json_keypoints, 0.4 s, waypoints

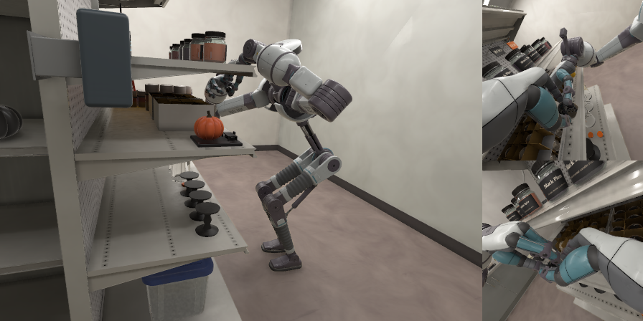R 467 145 1111, -37 80 -46, 91 42 -1, 60, tips 62 29 149, 30 90 155, 6 130 155. L 454 163 1137, 21 -25 -95, -45 84 -32, 20, tips 22 -29 154, 23 -84 155, 9 -56 78. Camera 682 1632 1217, -20 -94 -29, -98 19 7
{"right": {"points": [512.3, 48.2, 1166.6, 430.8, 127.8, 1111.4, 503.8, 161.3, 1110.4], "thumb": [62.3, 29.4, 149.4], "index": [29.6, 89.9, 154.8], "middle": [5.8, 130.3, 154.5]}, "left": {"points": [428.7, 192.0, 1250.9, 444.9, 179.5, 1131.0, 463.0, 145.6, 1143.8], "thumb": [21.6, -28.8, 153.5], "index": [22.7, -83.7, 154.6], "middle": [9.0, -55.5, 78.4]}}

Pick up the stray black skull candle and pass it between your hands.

{"right": {"points": [512.5, 47.8, 1166.9, 432.4, 128.1, 1111.7, 503.2, 160.4, 1110.8], "thumb": [58.3, 31.9, 150.0], "index": [30.6, 86.4, 155.2], "middle": [5.7, 130.2, 154.5]}, "left": {"points": [428.7, 192.0, 1251.2, 448.2, 173.2, 1133.6, 459.6, 151.8, 1141.7], "thumb": [23.3, -41.8, 151.3], "index": [24.2, -72.4, 152.2], "middle": [9.0, -55.6, 78.2]}}
